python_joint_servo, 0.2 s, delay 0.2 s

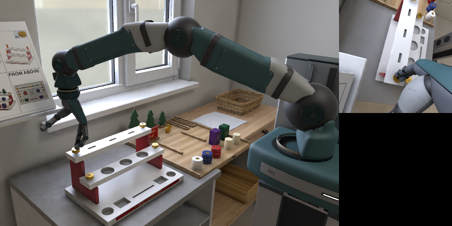R joints 65 60 52 69 142, 361 -619 1032, 53 -27 -80, -71 37 -60, 96, tips 15 -12 123, 23 106 124, 7 105 126. Torso joints 740. Base. Camera 763 197 1439, -70 -63 -35, -68 73 3
arm.servo_j([1.131, 1.044, 0.904, 1.202, 2.483])
arm.gripper.move(0.096)
arm.move_thumb(0.015, -0.012, 0.123)
arm.move_index(0.023, 0.106, 0.124)
arm.move_middle(0.007, 0.105, 0.126)
torso.move(0.740)
base.move(0.000, 0.000, 0.000)

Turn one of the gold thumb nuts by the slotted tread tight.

arm.servo_j([1.132, 0.994, 0.964, 1.179, 2.205])
arm.move_thumb(0.015, -0.012, 0.124)
arm.move_index(0.024, 0.107, 0.124)
arm.move_middle(0.005, 0.120, 0.122)
